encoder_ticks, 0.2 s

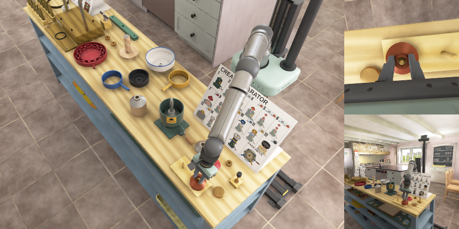R joints -29 71 -6 48 -1 49 28, 730 313 866, 26 0 -97, 0 -100 0, 27. Torso joints 577. Base. Camera 1159 660 2049, -38 -47 -80, -78 62 0
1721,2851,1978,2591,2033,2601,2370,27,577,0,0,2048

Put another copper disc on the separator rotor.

1721,2848,1978,2592,2033,2602,2370,0,577,0,0,2048
